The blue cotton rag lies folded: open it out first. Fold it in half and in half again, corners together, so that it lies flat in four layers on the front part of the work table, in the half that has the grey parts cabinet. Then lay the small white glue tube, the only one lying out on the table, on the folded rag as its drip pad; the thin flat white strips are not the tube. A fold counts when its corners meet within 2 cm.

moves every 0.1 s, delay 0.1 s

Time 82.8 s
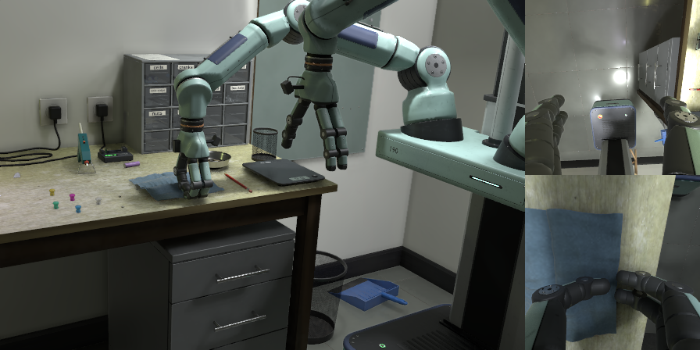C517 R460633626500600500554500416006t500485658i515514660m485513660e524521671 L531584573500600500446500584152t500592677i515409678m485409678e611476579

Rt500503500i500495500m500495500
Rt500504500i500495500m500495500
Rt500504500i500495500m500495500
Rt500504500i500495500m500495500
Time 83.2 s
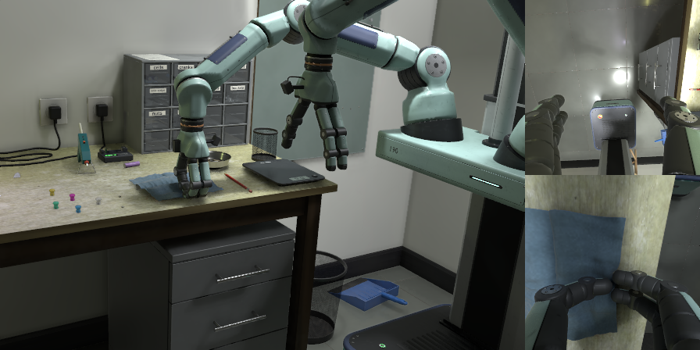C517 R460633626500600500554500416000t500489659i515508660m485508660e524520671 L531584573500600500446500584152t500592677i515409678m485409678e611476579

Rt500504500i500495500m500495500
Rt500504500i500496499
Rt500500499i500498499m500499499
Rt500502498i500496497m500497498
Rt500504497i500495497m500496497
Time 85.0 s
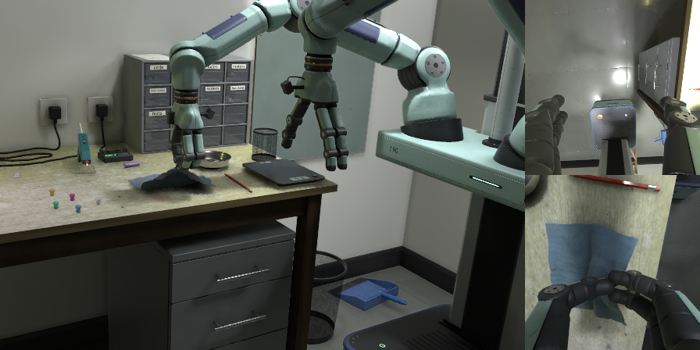C517 R454616636500600500554500416000t500492658i515503660m485504660e526513676 L531584573500600500446500584152t500592677i515409678m485409678e611476579

R484494523
R483499525
R484503524
R486505520
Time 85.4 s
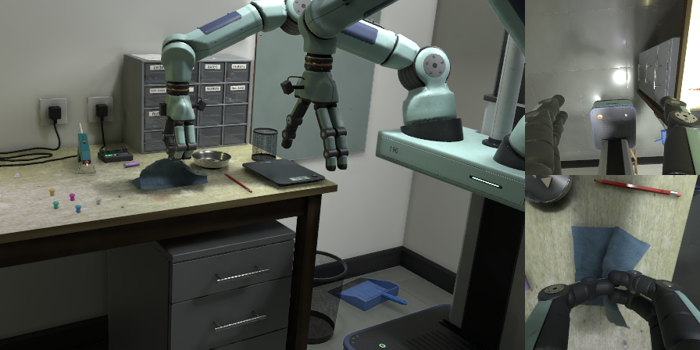C517 R447614646500600500555500416000t500492658i515503660m485504660e524515680 L531584573500600500446500584152t500592677i515409678m485409678e611476579

R489506515
R494504508
R498502503
hold
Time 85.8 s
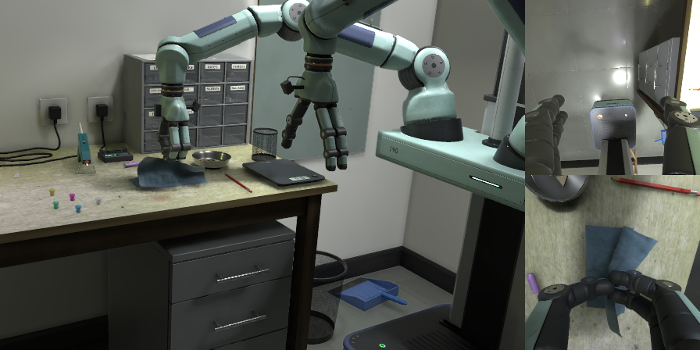C517 R444616652501600500554499416000t500492658i515503660m485504660e523520682 L531584573500600500446500584152t500592677i515409678m485409678e611476579

hold
hold
hold
hold
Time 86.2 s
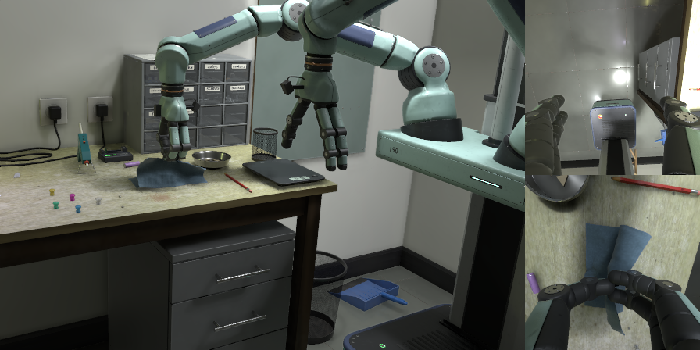C517 R444616652500600500554500416000t500492658i515503660m485504660e523520682 L531584573500600500446500584152t500592677i515409678m485409678e611476579

hold
hold
hold
hold
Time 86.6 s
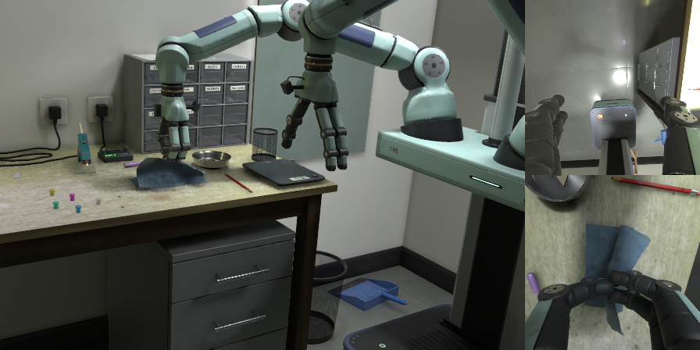C517 R444616652500600500554500416000t500492658i515503660m485504660e523520682 L531584573500600500446500584152t500592677i515409678m485409678e611476579

hold
hold
hold
R496505506
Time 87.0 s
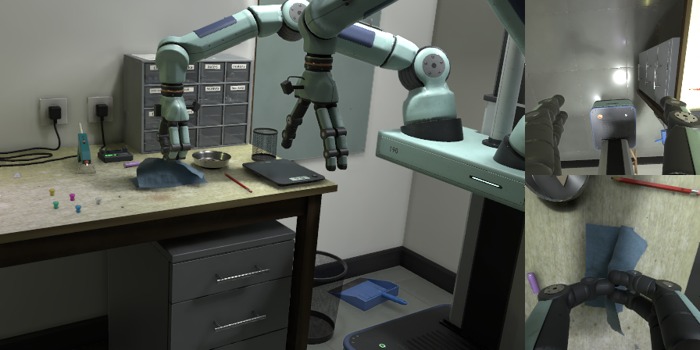C517 R444616652500600500554500416000t500492658i515503660m485504660e523520682 L531584573500600500446500584152t500592677i515409678m485409678e611476579

R491512512
R488520515
R488524514
R491523511
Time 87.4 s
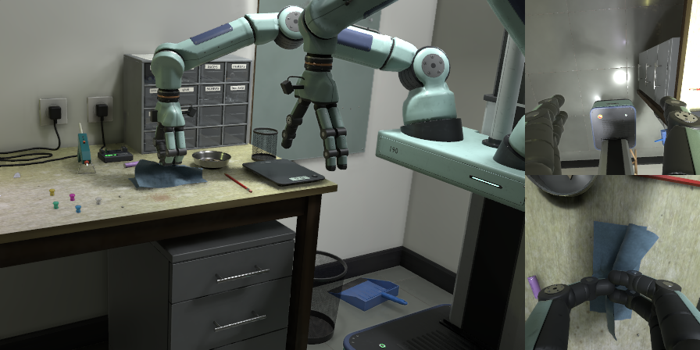C517 R440622657501600500554500416000t500492658i515503660m485504660e521525682 L531584573500600500446500584152t500592677i515409678m485409678e611476579

R494519507
R496511504
hold
hold
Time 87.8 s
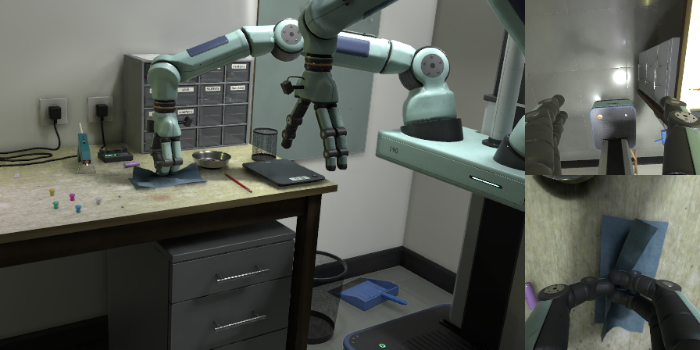C517 R438629659501600500554500416000t500492658i515503660m485504660e519534682 L531584573500600500446500584152t500592677i515409678m485409678e611476579

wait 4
Rt500503498i500499499m500497498
Rt500497499i500506500m500504499
Rt500489501i500511500m500513500
Rt500485502i500517501m500516500
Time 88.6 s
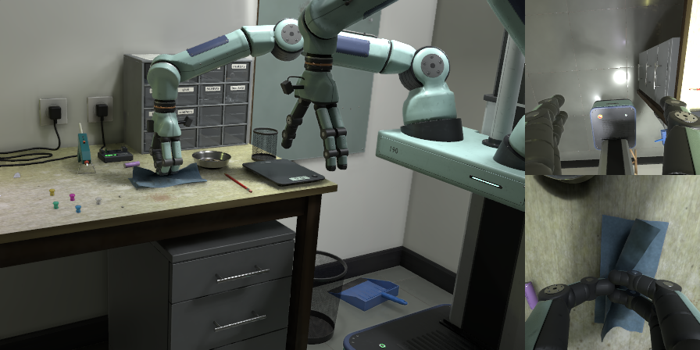C517 R438629659500600500554500416000t500491658i515503659m485505660e519534682 L531584573500600500446500584152t500592677i515409678m485409678e611476579

Rt500488501i500515501m500514501
Rm500508500
hold
hold
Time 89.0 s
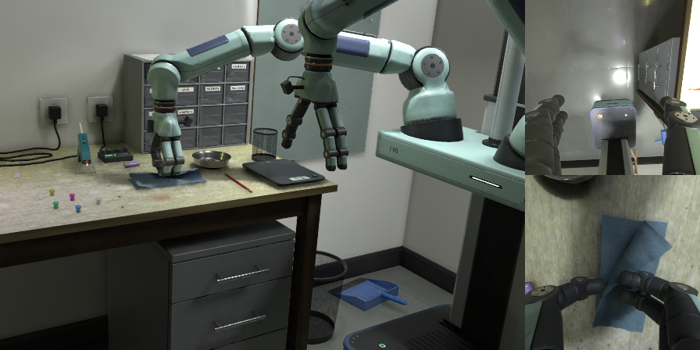C517 R438629659500600500554500416019t500478659i515519660m485519660e519534682 L531584573500600500446500584152t500592677i515409678m485409678e611476579

hold
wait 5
R499499501
R497498505
R496493508500500501500
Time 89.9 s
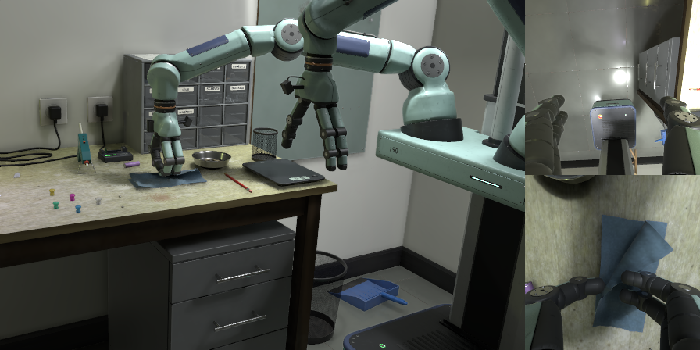C517 R437629660500600500554500416022t500477659i515522660m485521660e519534682 L531584573500600500446500584152t500592677i515409678m485409678e611476579

R496483506
R499476502500505500500
R503477500500516500500
R505483501500527500500
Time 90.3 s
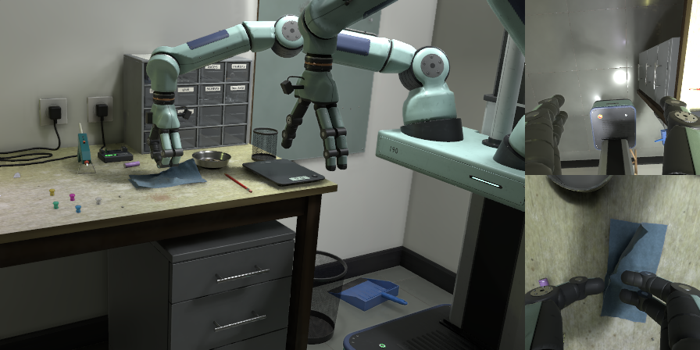C517 R436623662499600500552500415022t500477659i515522660m485521660e520531683 L531584573500600500446500584152t500592677i515409678m485409678e611476579

R506490502500534499500e505484494
R507497501500538499500e505486490
R507500501500540500500
R507500502500541500500
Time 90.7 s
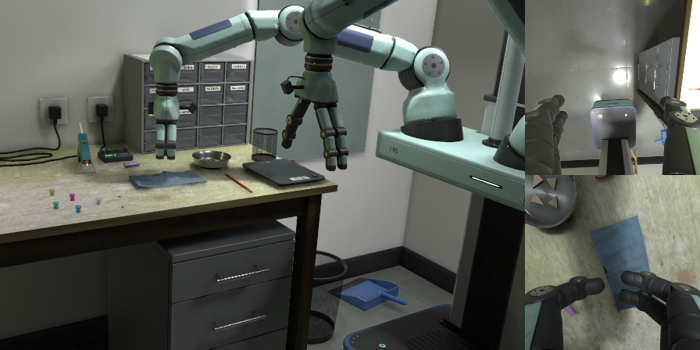C517 R439618662500600500507500400022t500477659i515522660m485521660e522523682 L531584573500600500446500584152t500592677i515409678m485409678e611476579

R507499502500541500500
R507500500500541500500
R507499501500542500500
R508500502500542499500
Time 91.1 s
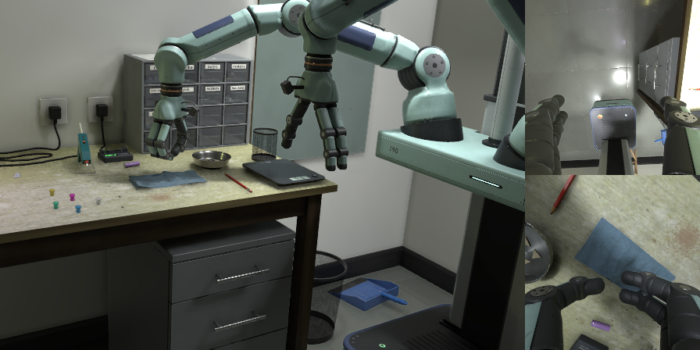C517 R441618663499600500455500411022t500477659i515522660m485521660e523518680 L531584573500600500446500584152t500592677i515409678m485409678e611476579

R508500502500542499500
R508500502500543500500
R508499501500544500500
R508499501500544500500
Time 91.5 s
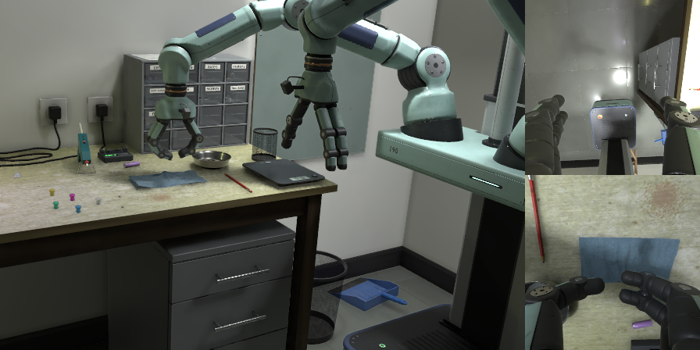C517 R444618663500600500411500454022t500477659i515522660m485521660e525513678 L531584573500600500446500584152t500592677i515409678m485409678e611476579

R507500501500544500500
R508500501500545500500
R508499501500545500500
R508499502500546500500
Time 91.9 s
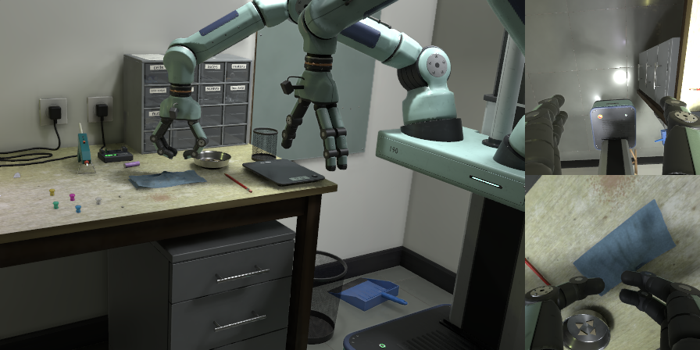C517 R448618664500600500402500519022t500477659i515522660m485521660e527509675 L531584573500600500446500584152t500592677i515409678m485409678e611476579

R508500502500546500500
R509500502500546500500
R508500502500547500500
R508500501500548499500
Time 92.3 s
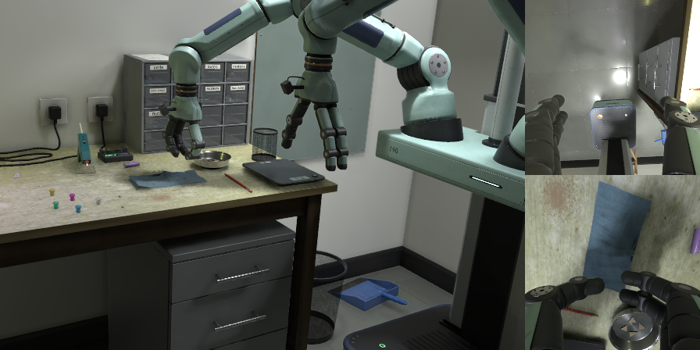C517 R452618665500600500443500582022t500477659i515522660m485522660e530506670 L531584573500600500446500584152t500592677i515409678m485409678e611476579

R509500501500549499500
R509500501501549500500
R509500502501548500500
R508500502500547500500
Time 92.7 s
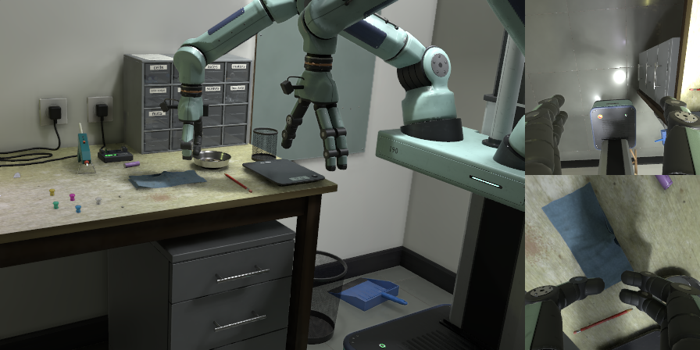C517 R455618665500600500512500599022t500477659i515522660m485522660e532504663 L531584573500600500446500584152t500592677i515409678m485409678e611476579

R508500502500547500500
R507500501500542500500
R506500500500532500500
R504499501500521500500
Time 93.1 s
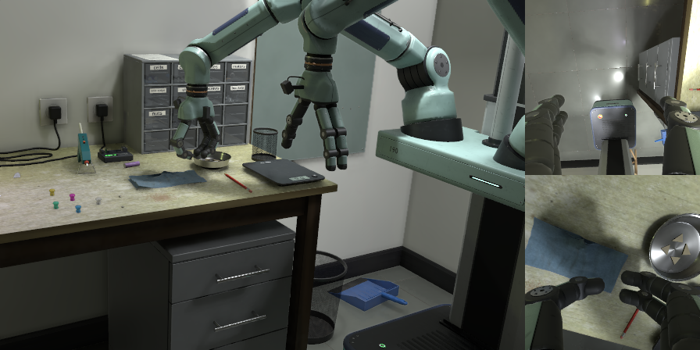C517 R459618666500600499572501570022t500477659i515522660m485522660e535504656 L531584573500600500446500584152t500592677i515409678m485409678e611476579

R502500501501510499500
hold
R500500500500500500500
hold
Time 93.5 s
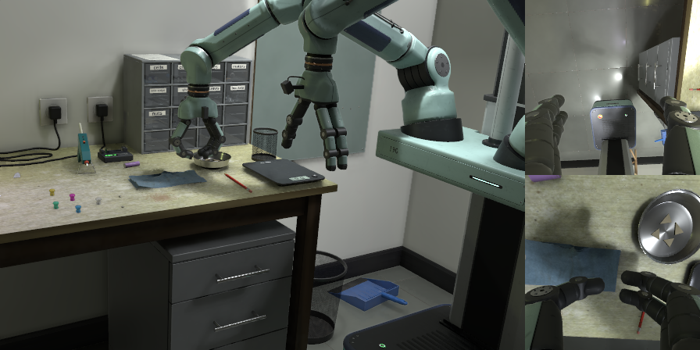C517 R460618666500600500584500554022t500477659i515522660m485522660e536504654 L531584573500600500446500584152t500592677i515409678m485409678e611476579

hold
R501510499500502500500t500498500i500502500m500502500
R501520499500504500500t500496500i500504500m500504500
R501526500500504500500
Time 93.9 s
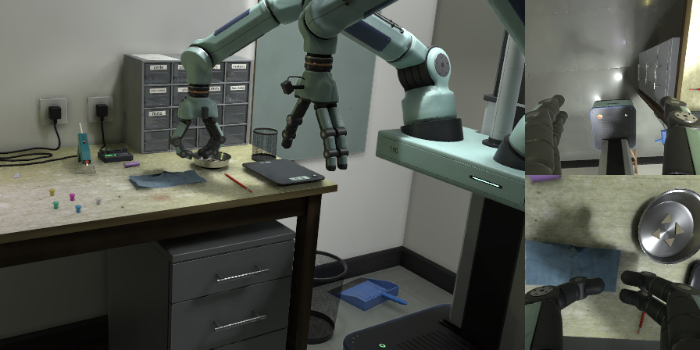C517 R460619666500600500585500553023t500477659i515522660m485522660e535505654 L531584573500600500446500584152t500592677i515409678m485409678e611476579

R501526500500504500500
R501522500500503500500
R500516500
R500510500
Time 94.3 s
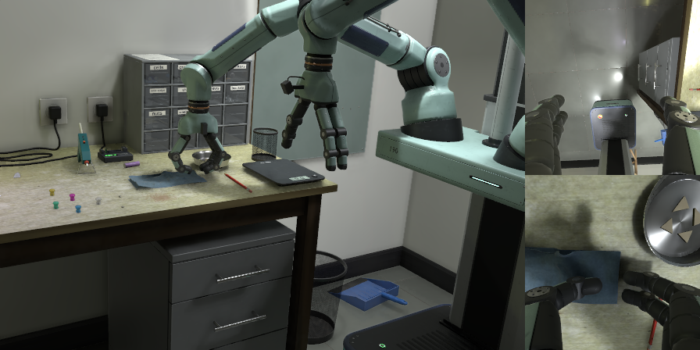C517 R460630666500600500588500548030t500473659i515525660m485525660e533511653 L531584573500600500446500584152t500592677i515409678m485409678e611476579

R500507500
hold
hold
hold
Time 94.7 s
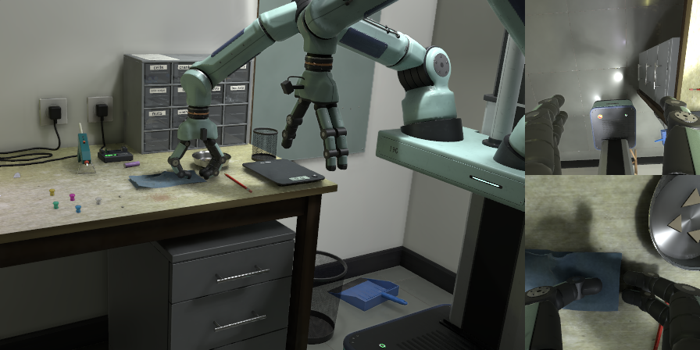C517 R460633666500600500588500548030t500473658i515525660m485525660e532513653 L531584573500600500446500584152t500592677i515409678m485409678e611476579

Rt500505501i500496500m500496500
Rt500506501i500495500m500495500
Rt500506500i500495500m500495500
R501501500i500495500m500495500
Rt500502500i500495500m500495500
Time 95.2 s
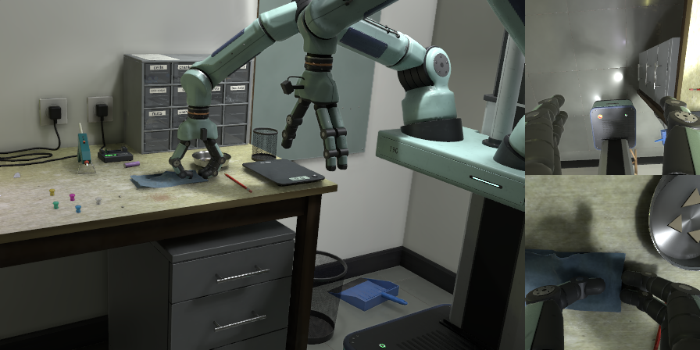C517 R460633666500600500588500548020t500479658i515521660m485521660e532513653 L531584573500600500446500584152t500592677i515409678m485409678e611476579

Ri500495500m500495500
Rt500502501i500495500m500495500
R500502500t500503501i500495500m500495500
Ri500495500m500495500
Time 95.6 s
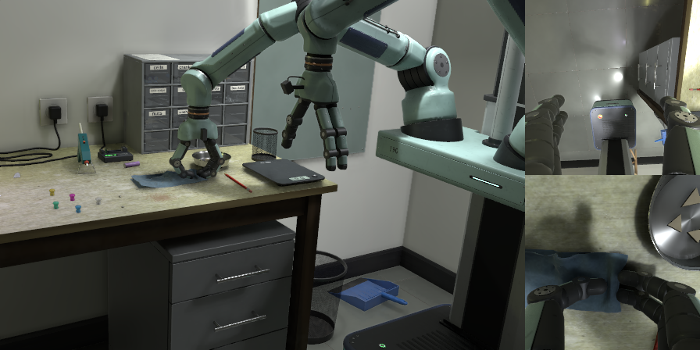C517 R460633666500600500588500548013t500481658i515516660m485516660e532513653 L531584573500600500446500584152t500592677i515409678m485409678e611476579

R501501500t500503501i500495500m500495500
Rt500503501i500495500m500495500
R501502500t500504500i500495500m500495500
Rt500504500i500494500m500494500
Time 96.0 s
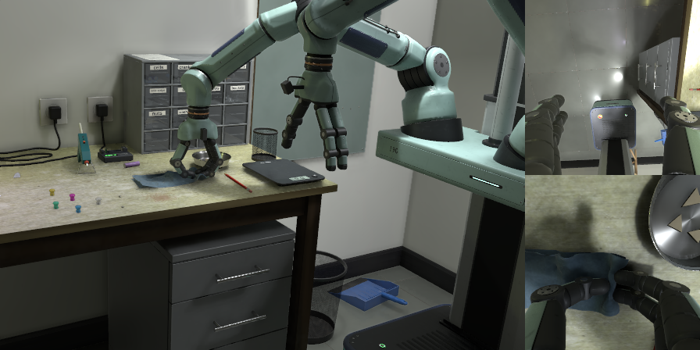C517 R460633666500600500588500548004t500485659i515511660m485511660e532513653 L531584573500600500446500584152t500592677i515409678m485409678e611476579

Rt500499500i500494499m500494499
R500501500i500494499m500498499
Rt500502499i500498499m500497498
R500502500t500505498i500498498m500496497
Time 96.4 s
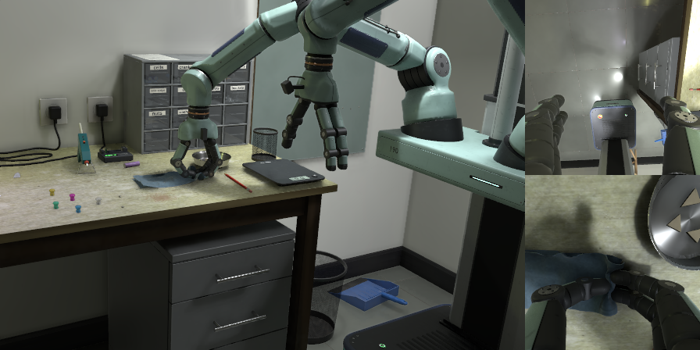C517 R460633666500600500588500548000t500484659i515505660m485508661e532513653 L531584573500600500446500584152t500592677i515409678m485409678e611476579

Rt500507498i500498498m500495497
hold
Rt500505498
hold
